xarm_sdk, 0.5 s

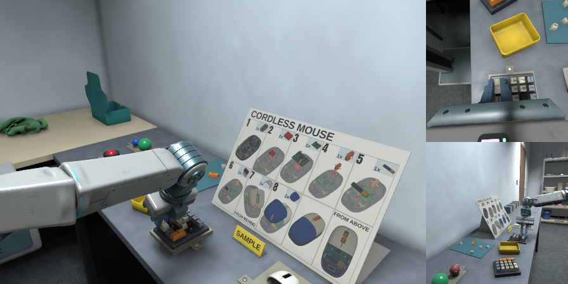R 418 -230 50, -1 49 -87, 100 3 0, 14. Camera 137 -791 505, 57 73 -38, 79 -62 -1
arm.set_servo_cartesian([418.4, -229.7, 49.8, 179.9, -29.5, 91.8])
arm.set_gripper_position(106)

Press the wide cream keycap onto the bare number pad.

arm.set_servo_cartesian([418.6, -230.1, 33.8, 180.3, -29.4, 91.6])
arm.set_gripper_position(65)
